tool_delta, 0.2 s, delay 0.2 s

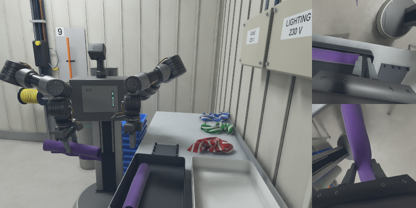R -385 430 850, 5 97 25, -19 26 -95, 44. L -104 431 877, 0 100 0, 20 0 98, 13. Base. Camera 558, 0 25 97, 100 -1 0

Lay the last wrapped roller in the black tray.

R500500499500500500494 L500500500500500500500 B500500529
